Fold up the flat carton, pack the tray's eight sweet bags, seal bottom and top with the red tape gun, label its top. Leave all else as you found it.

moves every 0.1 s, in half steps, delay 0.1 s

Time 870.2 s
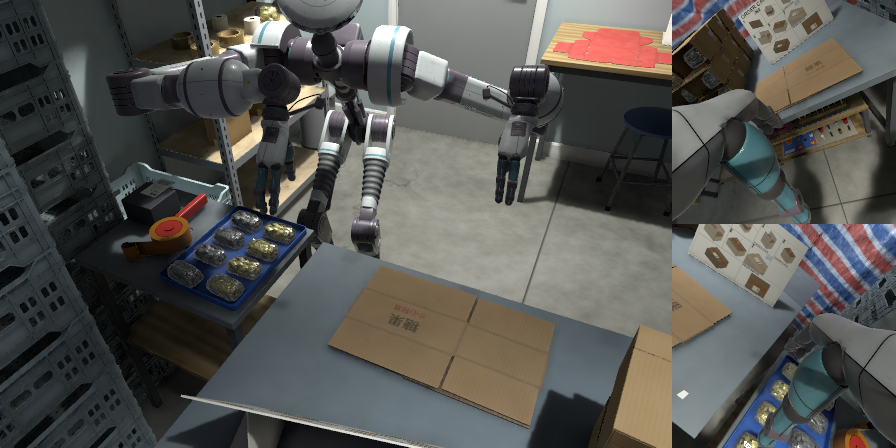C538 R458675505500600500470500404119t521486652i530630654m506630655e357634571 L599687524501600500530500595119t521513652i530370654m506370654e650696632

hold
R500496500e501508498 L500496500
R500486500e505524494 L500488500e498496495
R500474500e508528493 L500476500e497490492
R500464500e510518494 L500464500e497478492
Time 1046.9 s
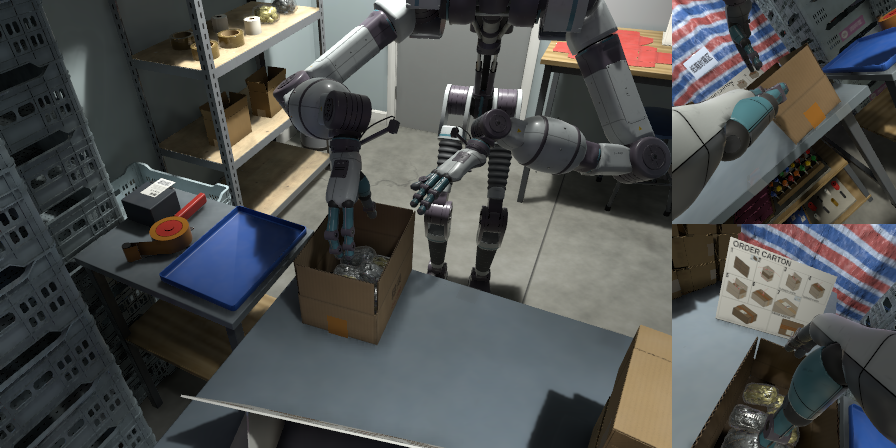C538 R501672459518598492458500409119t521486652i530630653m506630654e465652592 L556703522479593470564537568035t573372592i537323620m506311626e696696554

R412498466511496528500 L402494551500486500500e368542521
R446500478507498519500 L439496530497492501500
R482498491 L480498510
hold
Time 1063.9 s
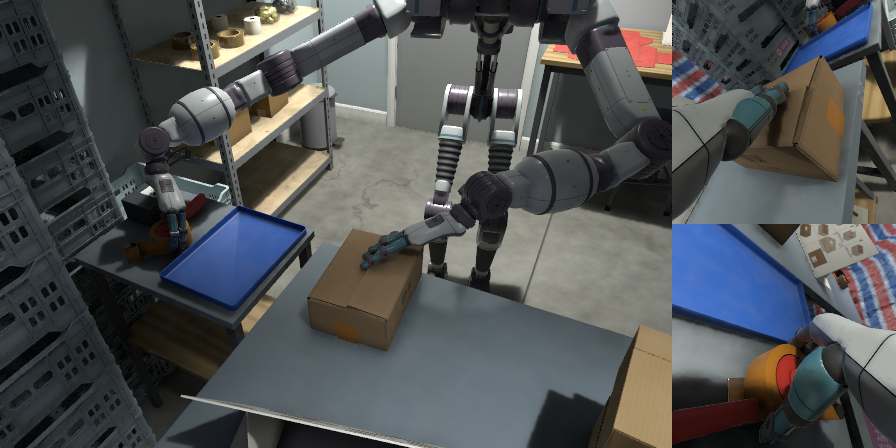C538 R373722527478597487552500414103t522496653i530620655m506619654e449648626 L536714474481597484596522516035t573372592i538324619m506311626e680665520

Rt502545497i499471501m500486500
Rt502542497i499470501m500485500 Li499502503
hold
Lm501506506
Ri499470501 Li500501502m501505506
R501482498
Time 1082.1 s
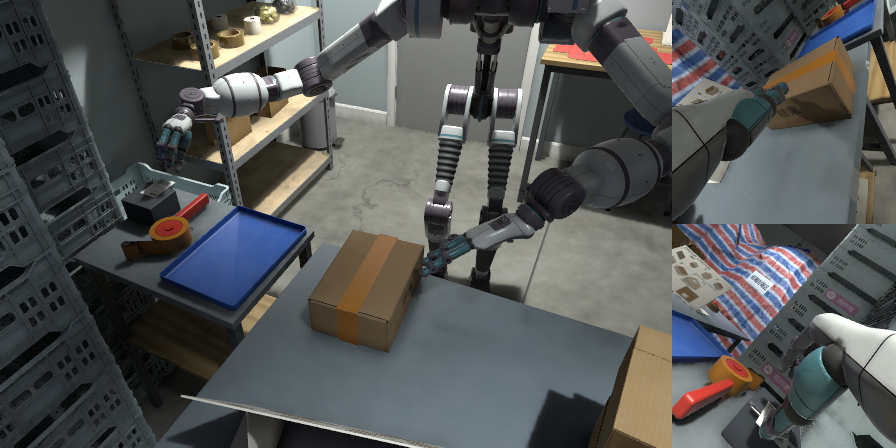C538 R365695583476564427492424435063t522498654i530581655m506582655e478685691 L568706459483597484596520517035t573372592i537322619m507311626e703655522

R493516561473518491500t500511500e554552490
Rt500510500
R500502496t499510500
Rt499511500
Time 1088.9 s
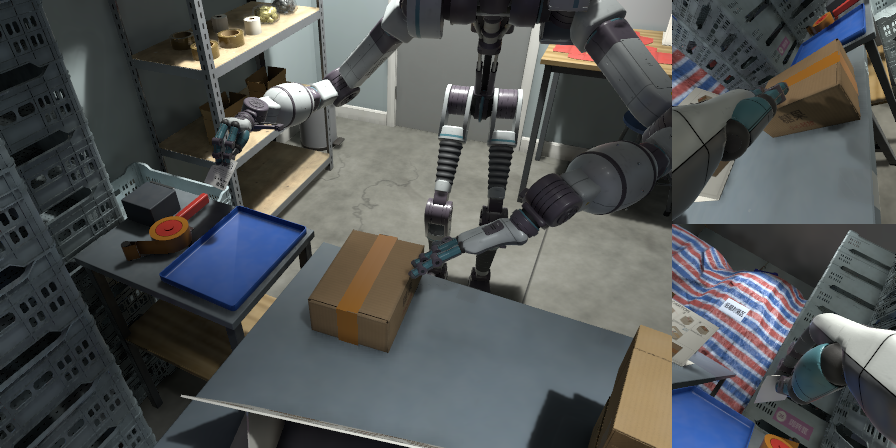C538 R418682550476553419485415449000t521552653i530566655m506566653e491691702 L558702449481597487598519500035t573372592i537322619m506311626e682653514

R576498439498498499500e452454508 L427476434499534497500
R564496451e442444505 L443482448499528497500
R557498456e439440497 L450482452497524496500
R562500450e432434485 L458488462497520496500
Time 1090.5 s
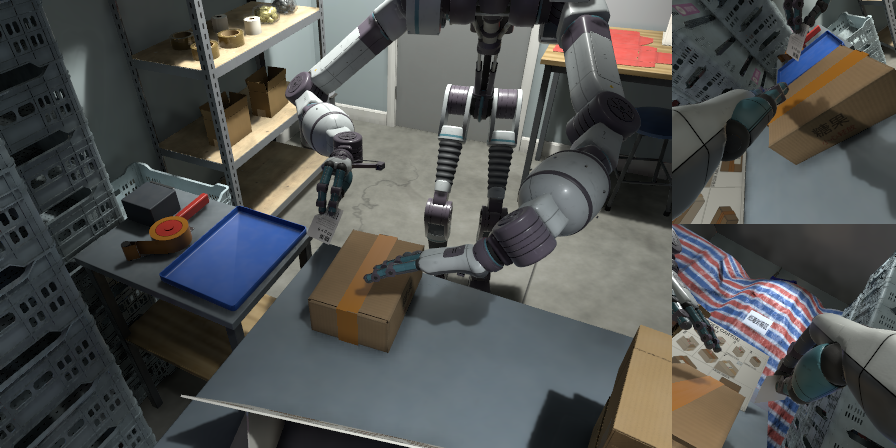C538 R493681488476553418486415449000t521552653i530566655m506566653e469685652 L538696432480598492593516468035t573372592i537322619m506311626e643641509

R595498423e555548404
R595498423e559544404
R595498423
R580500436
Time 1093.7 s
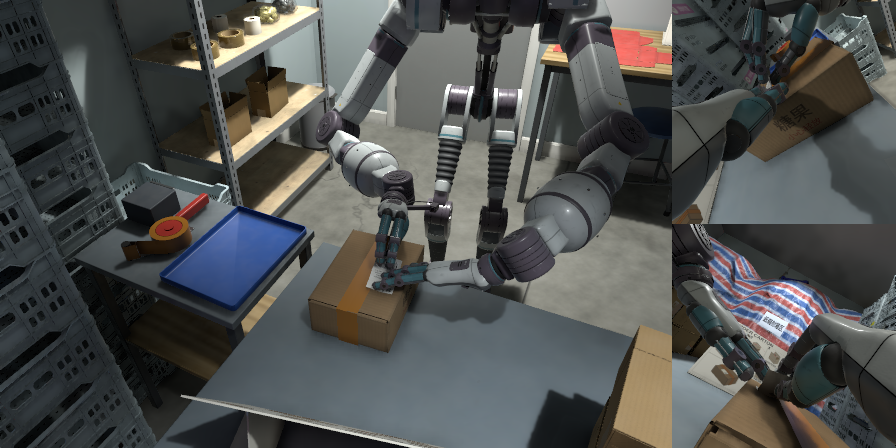C538 R520695462478553418486415449002t519545654i529567655m506568653e491700626 L543714442477597494593520469038t573372592i537319615m507308623e655656514

R503498504t503494499i500510500m500511501 Li503507508m499506507
R507496517t503495498m500508501 Li502509510
R516494532t503498498e500508527
R519494540m500500501 Li501509510e498486495
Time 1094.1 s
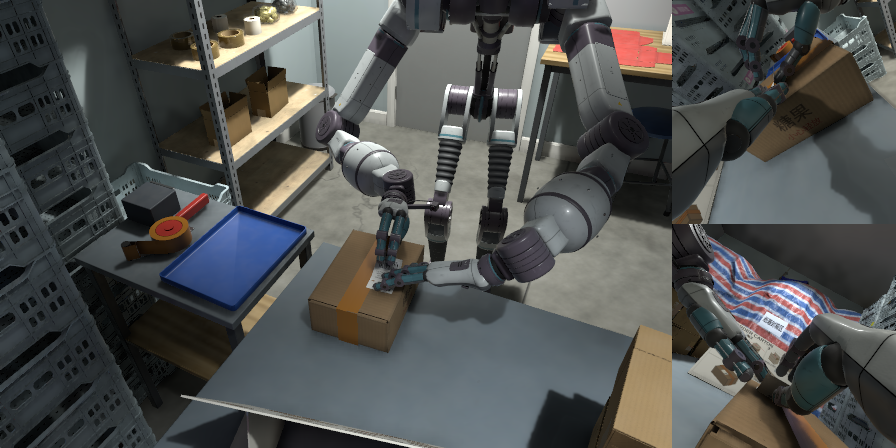C538 R521694463478553418486415449021t521536654i529577655m506578654e491700627 L543714442476597494593521469036t573372592i539321617m507310626e655656514

R519492544t500501500m500499500 Li500508508
R524478556t499502501
R532464571
R536452582 Li499507507
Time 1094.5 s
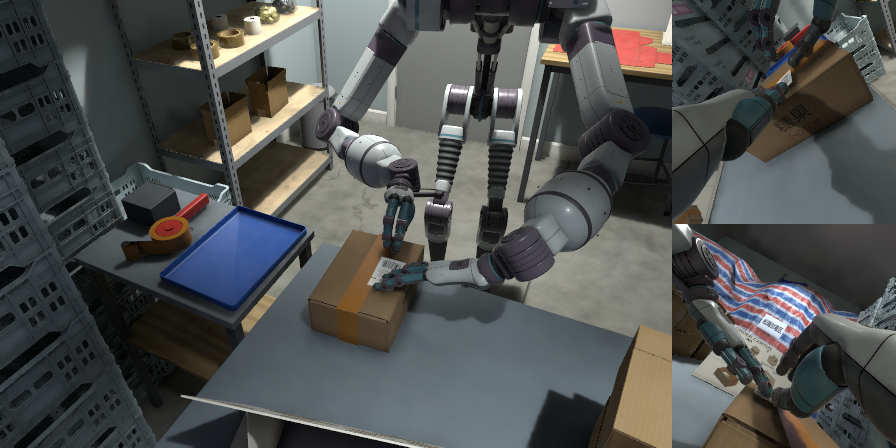C538 R527690476478553418486415449019t522538653i529578655m506577654e489701637 L543714442476597494593520469034t573372592i539323620m506311627e655655513

R535452579 Li499507508
R521472548 Lm500503503
R506492514
Li499506507
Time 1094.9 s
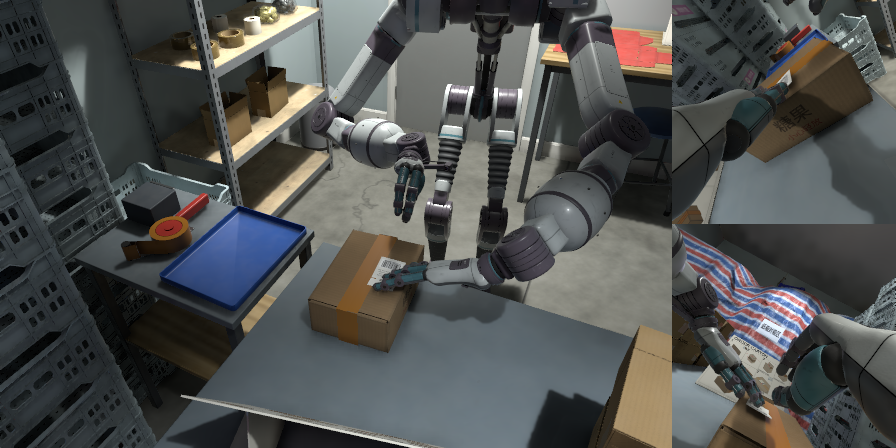C538 R533682490478553418486415449018t522539653i529578655m506577654e486700643 L543714442477597493593520469034t573372592i538323620m505311627e655655513

Li499506506
Lm501503503
hold
R473498509t500496500i500503500m500503500 L503498499
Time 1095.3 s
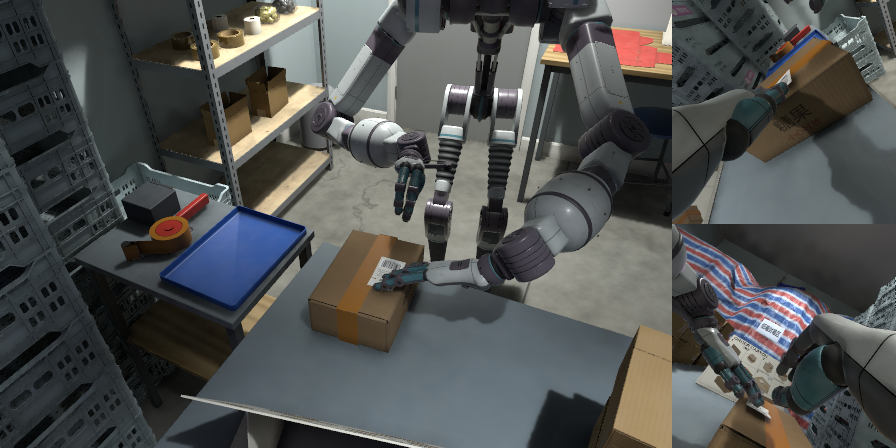C538 R533682489478553418486415449018t522539653i529578655m506577654e486700643 L543714442476597494593520468035t573372592i538323620m505311626e655655513

R428492530t500493500i500507500m500507500e449464551 L504470502m501502503
R396484545500498500500t500490500i500509500m500510500e428442576 L507462517m501502502
R388482553t500492500i500508500m500508500 L517474544498502495500i500499500m500499498
R387482555 L519500549i500495495m500498497
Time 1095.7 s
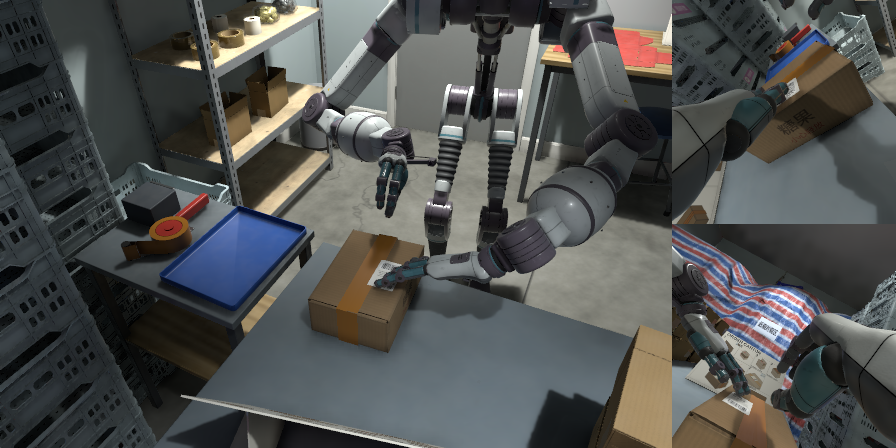C538 R516680496478553418486415449034t522531653i530585655m506586654e472688657 L544709445480598493593517468030t573372592i537329626m506314629e662654512

R391482552 L514522527i500495494m500497497
R390484549 L505534509
R386486547e454414578 L499536502
R412488535 L499528502
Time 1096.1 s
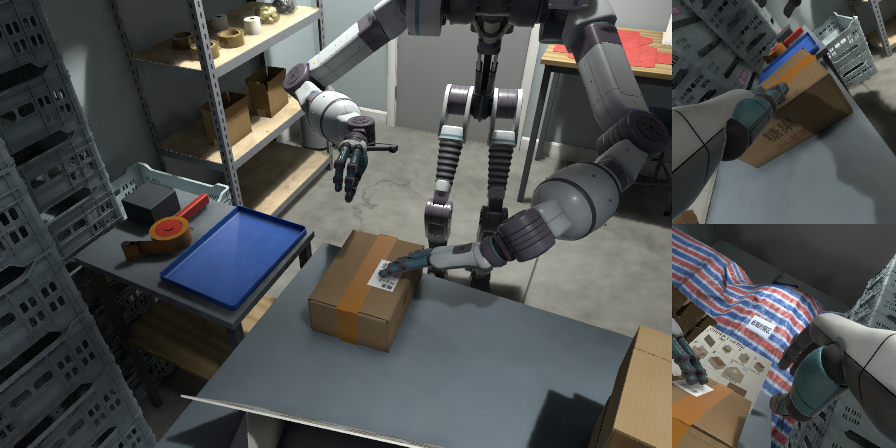C538 R492676508479553418486415449040t521528653i530588655m506588654e459669675 L547713450480598492593517468035t573372592i537323619m506310625e665657514

R460496519 L501520503i500501502
Lm500502503
Li502502503m501503504
Li502504504m501504505
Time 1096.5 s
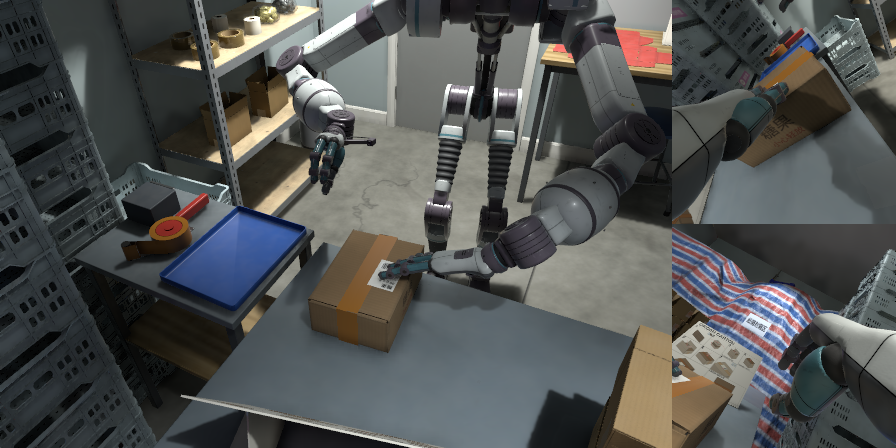C538 R484675512478553418486415449040t521528653i530588655m506588654e458665678 L547715450477597494593519468038t573372592i536320616m505308623e666659515

Li502504505m501504504
Li502504505m501504505
Li502504505m501505505
Li502505505m501505506
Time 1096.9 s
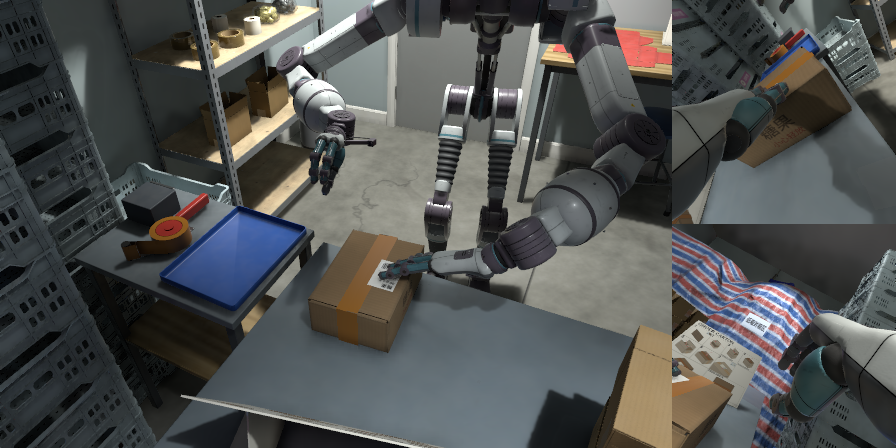C538 R483675512478553418486415449040t521528653i530588655m506588654e458665678 L547714450477597494593520468037t573372592i537321617m506309624e666659515

L499492502i502505506
L501458503m501505506e511468486
L523438513496492494500e552468489
R500498500 L560442531498478499500i500499499m500499499e612484507
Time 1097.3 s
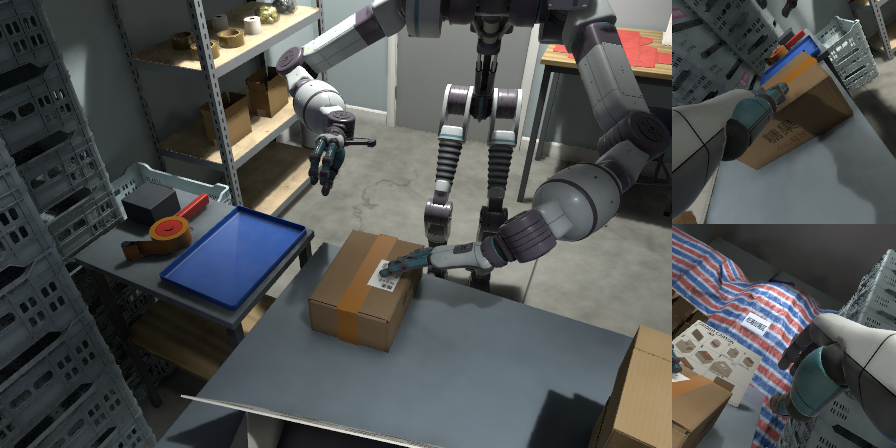C538 R483675512478553418486415449040t521528653i530588655m506588654e458665678 L548707451480598492594517470032t573372592i539326623m507314629e671655514

L591462550503466504500i499497497m500497497e651496528
L605468559504462506500
L606468562504460506500i499499498m500498498
L603472563504460506500i500499498
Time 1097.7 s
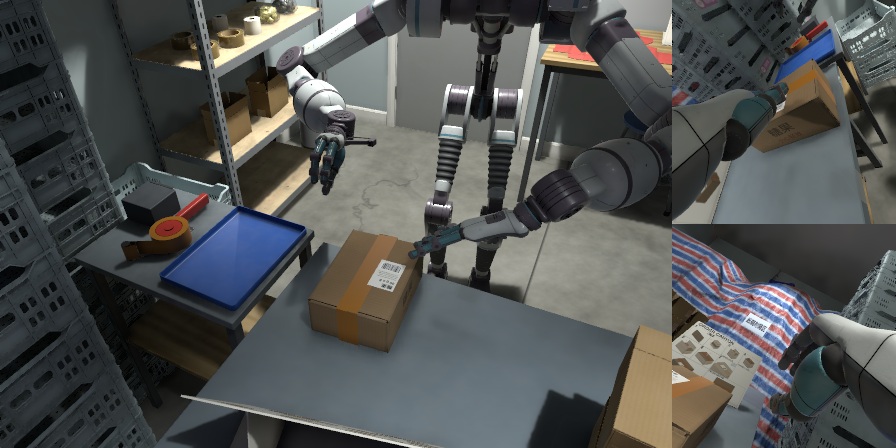C538 R484674512478553418486415449040t521528653i530588655m506588654e458665678 L570699463480597487598520498035t573372592i538323620m507310626e704653522

L601472562504460506500i500499499
L603472563504460506500
L580478550502470505500i500501501
L537490524
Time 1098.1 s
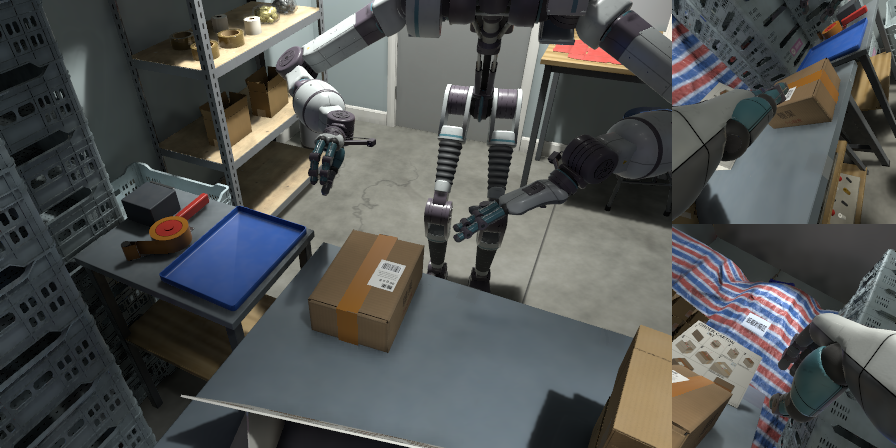C538 R483674512478553418486415449040t521528653i530588655m506588654e458665678 L591693476479596482593525526035t573372592i538322619m507310626e730648536

hold
L495504496503500499500
hold
hold
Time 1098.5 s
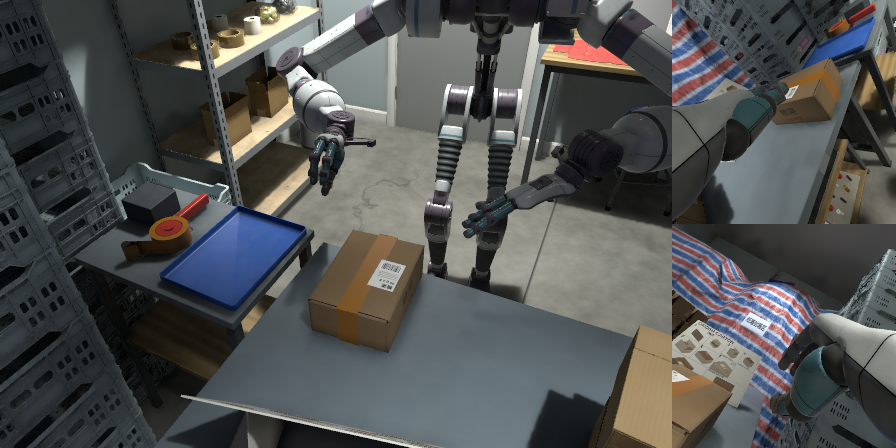C538 R483675511478553418486415449040t521528653i530588655m506588654e458665678 L591693476479596483593525527035t573372592i538323620m507310626e731648536

hold
hold
hold
hold
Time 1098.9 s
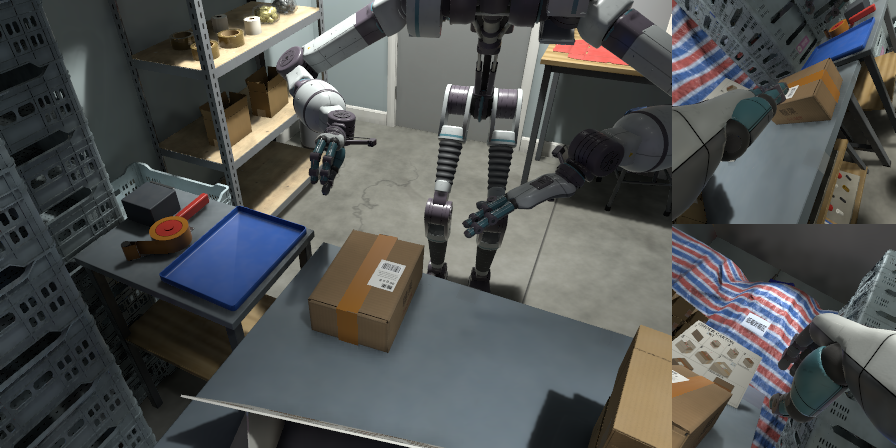C538 R483675512478553418486415449040t521528653i530588655m506588654e458665678 L591693476479596483593525527035t573372592i538323620m507310626e731648536

hold
hold
hold
hold
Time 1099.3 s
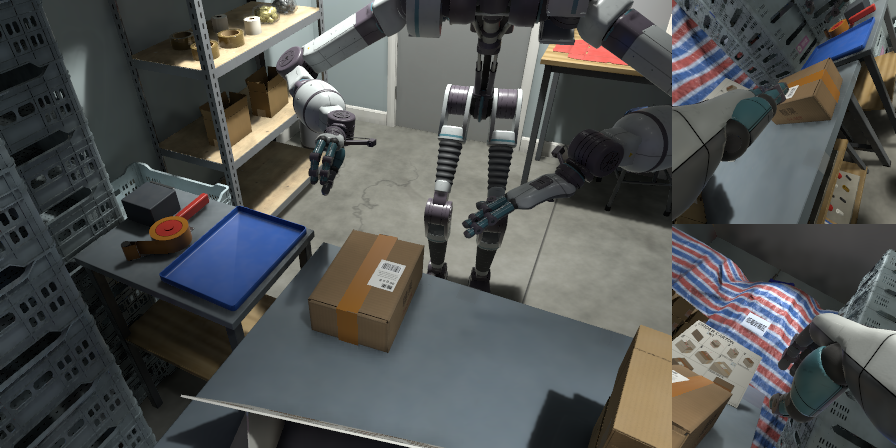C538 R483675512478553418486415449040t521528653i530588655m506588654e458665678 L591693476479596483593525527035t573372592i538323620m507310626e731648536

hold
hold
hold
hold
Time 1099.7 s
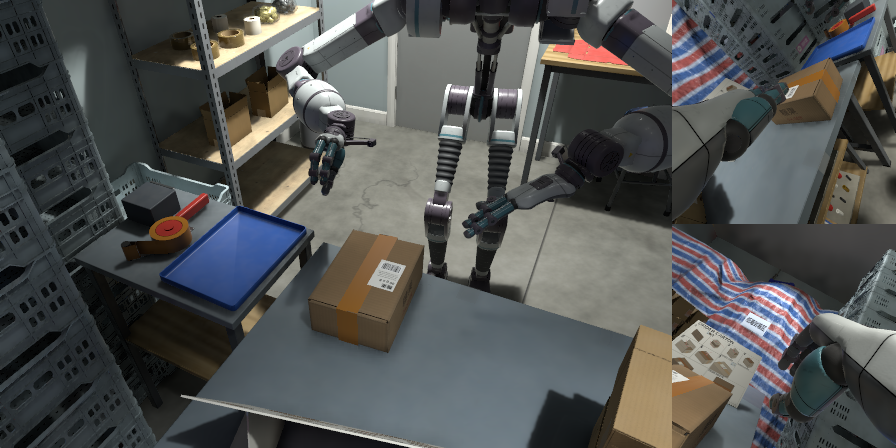C538 R483675512478553418486415449040t521528653i530588655m506588654e458665678 L591693476479596483593525527035t573372592i538323620m507310626e731648536

done
